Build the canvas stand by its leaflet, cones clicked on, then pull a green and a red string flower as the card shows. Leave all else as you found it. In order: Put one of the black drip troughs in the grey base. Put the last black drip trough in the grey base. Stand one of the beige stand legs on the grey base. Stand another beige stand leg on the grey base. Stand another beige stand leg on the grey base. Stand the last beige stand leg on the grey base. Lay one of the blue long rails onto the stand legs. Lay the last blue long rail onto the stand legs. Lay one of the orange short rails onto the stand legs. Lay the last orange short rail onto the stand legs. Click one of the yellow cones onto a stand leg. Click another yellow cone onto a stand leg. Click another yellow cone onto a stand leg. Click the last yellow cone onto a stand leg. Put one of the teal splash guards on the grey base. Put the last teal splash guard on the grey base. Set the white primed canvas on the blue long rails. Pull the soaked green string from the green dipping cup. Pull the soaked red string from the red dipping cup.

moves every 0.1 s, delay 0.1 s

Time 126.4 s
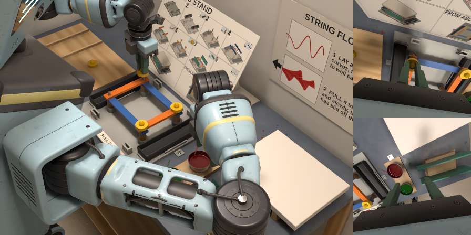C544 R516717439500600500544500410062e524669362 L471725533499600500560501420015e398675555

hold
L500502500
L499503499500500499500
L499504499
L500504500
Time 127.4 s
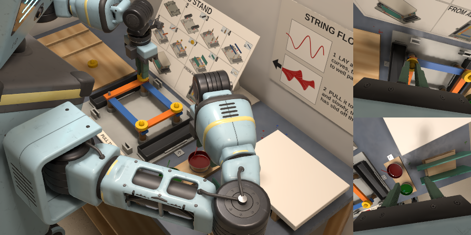C544 R516717439500600500544500410062e524669362 L471730533500600500560500420015e397677555

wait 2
L500507500
L500510500
L500513500
L499517500
L499519500
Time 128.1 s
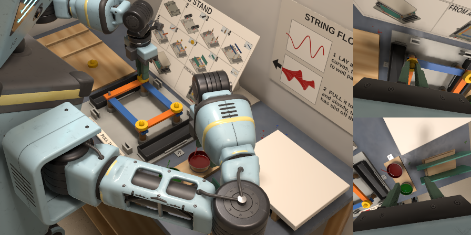C544 R516717438500600500544500410062e524669362 L471730533500600501560500420015e397678555

L499521501
hold
hold
L499515500
L499510500
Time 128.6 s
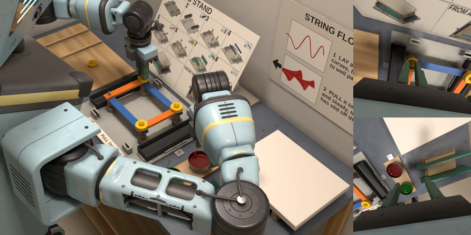C544 R515717438500600500544500410062e524669362 L471730533501600501560500420015e397678555

L499506500
L499503500
L499502500
hold
hold
L499502500500500500513
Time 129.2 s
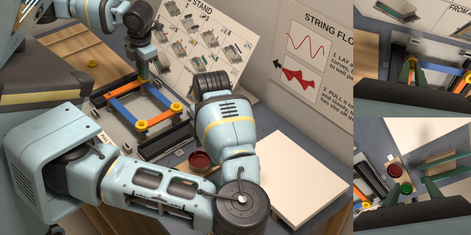C544 R516717439500600500544500410062e524669362 L471730532500600501560500420015e397678555

hold
hold
L500502501
L500495501
L499483501e501488501
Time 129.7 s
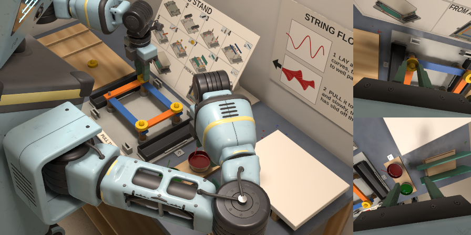C544 R516717439500600500544500410062e524669362 L471730533500600500560500420028e397678555

L492476507
L478480518
L468490528
L463502532499500501500
L462509533
